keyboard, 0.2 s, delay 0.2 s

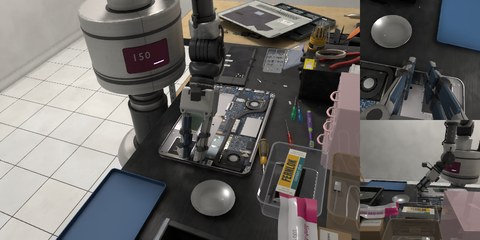R -23 574 585, -21 79 -58, -91 6 41, 25. Camera 616, -6 63 78, 100 10 0

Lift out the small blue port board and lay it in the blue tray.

> r7 s1 x5
